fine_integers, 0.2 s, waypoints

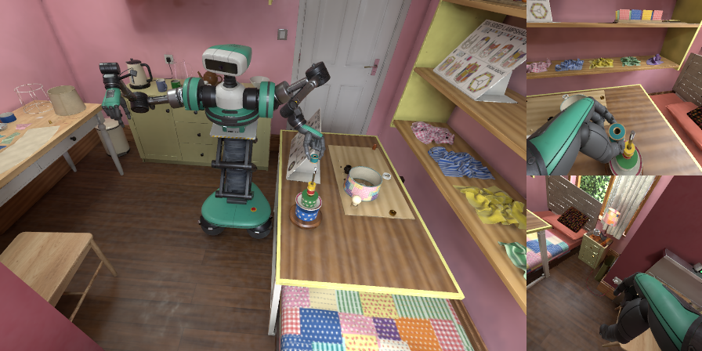R 416 -411 1156, 0 17 -99, 100 10 1, 39, tips 15 10 125, 15 83 126, 6 44 74, -10 40 66, -21 39 59. L 533 427 1111, 59 8 -80, 12 -99 -1, 16, tips 15 -25 124, 15 -67 126, 6 -45 63, -10 -43 56, -22 -42 51. Base. Camera 1386 252 1705, -77 -3 -64, -7 100 3
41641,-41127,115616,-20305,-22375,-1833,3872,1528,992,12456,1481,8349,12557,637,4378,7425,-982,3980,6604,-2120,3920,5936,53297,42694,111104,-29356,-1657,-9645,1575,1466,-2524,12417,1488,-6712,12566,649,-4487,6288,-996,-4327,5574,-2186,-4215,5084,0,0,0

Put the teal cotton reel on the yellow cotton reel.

41638,-41123,115612,-20304,-22373,-1831,3885,1530,971,12457,1478,8403,12559,638,4379,7435,-984,3984,6618,-2068,3915,5896,53446,42730,111147,-29368,-1656,-9660,28,1592,-3755,12135,1706,-5517,12259,649,-4492,6285,-1008,-4353,5556,-2123,-4125,5147,-10,1,2
